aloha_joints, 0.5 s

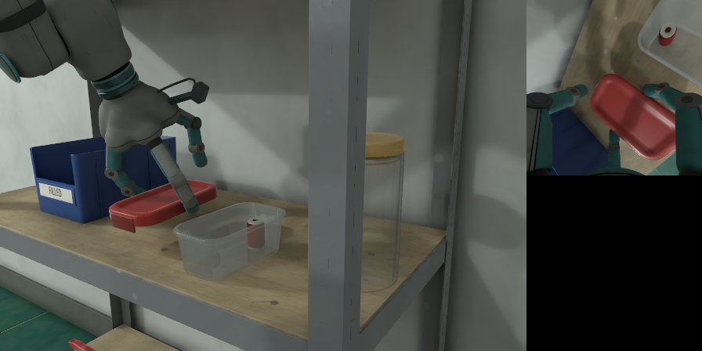R joints -36 38 65 36 -48 24 -103, 690 323 83, 50 -1 -86, -86 0 -50, 109, tips 0 -62 179, 57 33 179, -56 32 179. Camera 184 -218 265, 79 57 -23, 58 -81 -2
[-0.622, 0.663, 1.136, 0.623, -0.835, 0.419, -1.796, 0.59, 0.000, -0.062, 0.179, 0.057, 0.033, 0.179, -0.056, 0.032, 0.179]

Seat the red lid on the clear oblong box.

[-0.555, 0.433, 1.348, 0.672, -0.925, 0.401, -1.761, 0.50, 0.000, -0.062, 0.179, 0.047, 0.029, 0.178, -0.048, 0.030, 0.178]
